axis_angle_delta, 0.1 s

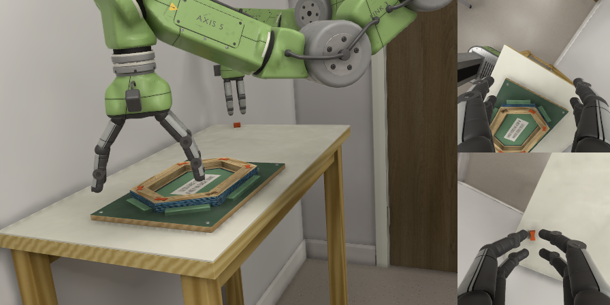R 594 -350 56, -1 0 -100, -47 88 0, 17, tips 18 -17 147, 18 16 147, -18 16 146, -18 -17 147. L 377 422 111, 1 0 -100, 87 49 1, 126, tips 19 73 147, 18 -73 146, -18 -74 146, -18 74 146. Base. Camera -62 1024 326, 44 -86 -25, -90 -43 -9

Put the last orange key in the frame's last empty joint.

right position: 1.8 0.9 -0.3; rotation: 0.17 -0.99 -0.03 0.7; thumb: 0.0 0.0 0.0; index: 0.0 0.0 0.0; middle: 0.0 0.1 0.1; ring: 0.0 0.0 0.0
left position: -3.2 3.2 -0.1; rotation: 0.54 0.84 0.06 0.4; thumb: 0.0 0.1 0.0; index: 0.0 0.0 0.0; middle: 0.0 0.0 0.0; ring: 0.0 0.0 0.0
base: 0.0 0.0 0.0
